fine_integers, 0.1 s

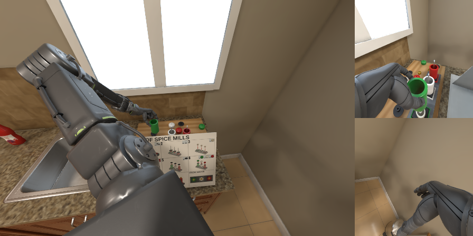R 429 -199 1472, 0 0 -100, 100 0 0, 81, tips 13 -10 103, 18 89 104, 3 90 105, -11 90 102, -24 88 86. L 241 569 1140, 21 -51 -84, -92 -38 0, 28, tips 12 -12 104, 13 -67 105, 6 -38 52, -9 -36 47, -19 -35 42. Base. Head 58 42. Camera 96 72 1618, 39 63 -67, 85 -53 0
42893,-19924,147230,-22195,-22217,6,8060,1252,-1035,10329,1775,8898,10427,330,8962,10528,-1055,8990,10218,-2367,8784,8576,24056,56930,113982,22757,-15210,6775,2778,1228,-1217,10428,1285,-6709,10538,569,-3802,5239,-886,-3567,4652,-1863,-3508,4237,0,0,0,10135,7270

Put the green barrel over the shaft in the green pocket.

42901,-19878,147230,-22201,-22221,9,8060,1252,-1034,10329,1776,8898,10428,330,8961,10528,-1056,8989,10218,-2367,8783,8577,24051,56882,108583,22783,-15202,6742,1275,1469,-3457,9950,1494,-4543,10060,571,-3805,5232,-904,-3587,4637,-1834,-3506,4228,0,-5,0,10131,7271
